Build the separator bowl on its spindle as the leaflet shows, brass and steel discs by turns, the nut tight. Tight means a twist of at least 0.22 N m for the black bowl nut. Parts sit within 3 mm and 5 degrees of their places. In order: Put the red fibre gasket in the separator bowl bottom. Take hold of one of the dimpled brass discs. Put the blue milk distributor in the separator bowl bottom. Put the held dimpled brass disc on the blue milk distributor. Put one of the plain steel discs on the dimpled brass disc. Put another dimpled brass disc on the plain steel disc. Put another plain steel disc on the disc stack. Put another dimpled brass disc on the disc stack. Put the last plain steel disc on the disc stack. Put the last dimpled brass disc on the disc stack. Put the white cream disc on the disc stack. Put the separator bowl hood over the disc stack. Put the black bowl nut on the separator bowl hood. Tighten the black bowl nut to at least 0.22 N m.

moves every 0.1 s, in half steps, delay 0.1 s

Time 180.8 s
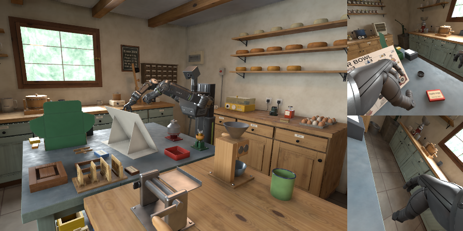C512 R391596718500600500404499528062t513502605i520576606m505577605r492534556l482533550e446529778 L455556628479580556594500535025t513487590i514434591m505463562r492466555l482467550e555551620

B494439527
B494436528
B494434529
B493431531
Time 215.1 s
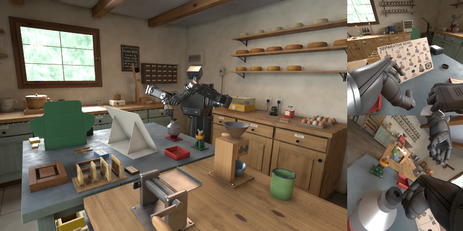C512 R498586621506597475524474406000t518537568i514545606m505537562r492534556l481532550e451541717 L502556598462581546577500563025t513487590i514434591m505463562r492466555l482467550e599551623

R519498547
R537498538
R552498524i501496499
R556500507i500498500
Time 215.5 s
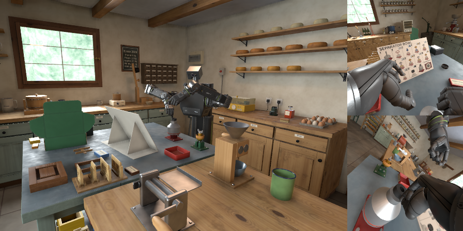C512 R501586628506597475524474407000t518537568i515537603m505537562r492534556l481532550e448539721 L501556599462581546577500563025t513487590i514434591m505463562r492466555l482467550e599551623

R547502489
R536502476i500502501
R518500466i499503501
R504498462i499503501
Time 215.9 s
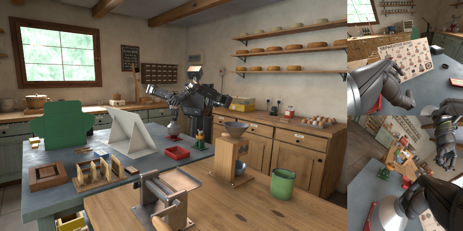C512 R509586625506597476525475406000t518537568i515537603m505537562r492534556l481532550e452539716 L502556598462581546577500563025t513487590i514434591m505463562r492466555l482467550e599551623

R484498463e514502483
R466500469
R452500482
R446500497i500503501
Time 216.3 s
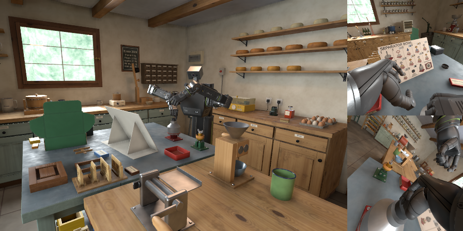C512 R506586619506597476525475406000t518537568i514540605m505537562r492534556l481532550e454540712 L502556598462580546577500564025t513487590i514434591m505463562r492466555l482467550e599551623

R450498516i500501500
R460498533
R479498544
R494498547
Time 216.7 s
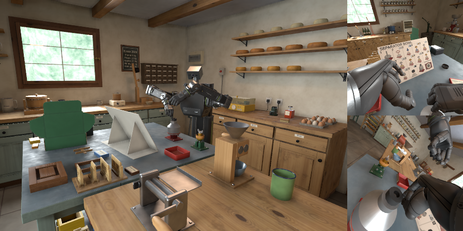C512 R498586621506597475524474406000t518537567i514544606m505537562r492534556l481532550e451541716 L502556598462581546577500563025t513487590i514434591m505463562r492466555l482467550e599551623

R504498537i500498499
hold
Ri500501500
Ri500501500
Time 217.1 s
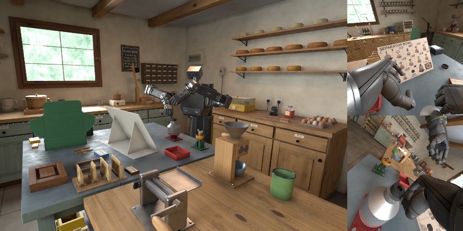C512 R498586626506597475524474406000t518537567i515539604m505537562r492534556l481532550e448540721 L502556598462581546577500563025t513487590i514434591m505463562r492466555l482467550e599551623

Ri500501500
R505498506
R518498512e504494498
R534498521e505492496
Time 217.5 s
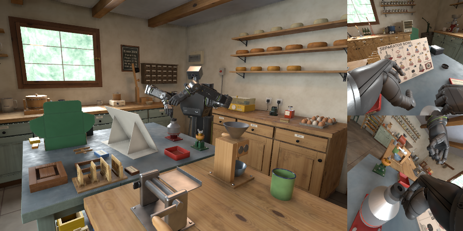C512 R498586626506597475524475406000t518537567i515538604m505537562r492534556l481532550e448540721 L502556598462581546577500563025t513487590i514434591m505463562r492466555l482467550e599551623

R548500518i500502500e511492488
R553500507e519494476
R546500490
R536500476i499503501
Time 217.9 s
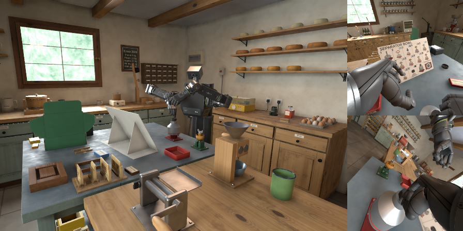C512 R506586628506597475525475406000t518536568i515537603m505537562r492534556l481532550e449539719 L502556598462581546577500563025t513487590i514434591m505463562r492466555l482467550e599551623

R519500465
R504500462
R483498464
R466498469i499505502
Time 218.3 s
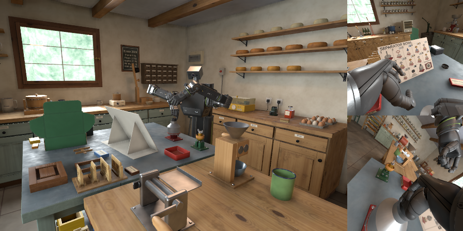C512 R509586622506597476525475406000t518537568i515537603m505537562r492534556l481532550e454539713 L502556598462581546577500563025t513487590i514434591m505463562r492466555l482467550e599551623

R452498482i499503501
R446500497i499503501
R451500515
R461498532e476498532
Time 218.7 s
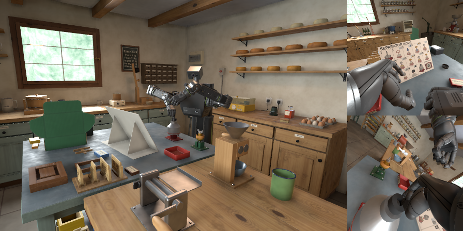C512 R501586618506597476525475406000t518537567i514544606m505537562r492534556l481532550e453541714 L502556598462580546577500563025t513487590i514434591m505463562r492466555l482467550e599551623

R479498544
R498498549i501495498
R519498547i501494498
R537498538i501493498
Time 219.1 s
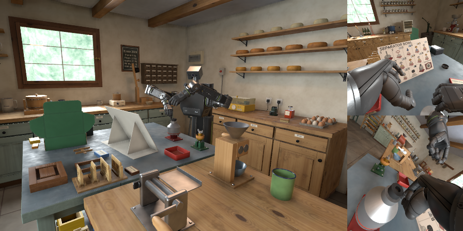C512 R497587625506597475524474406000t518537567i514544606m505537562r492534556l481532550e449540720 L501556598462581546577500563025t513487590i514434591m505463562r492466555l482467550e599551623

R553498525i501496499
R556500507
R547502489
R535502473i499502501e528498463
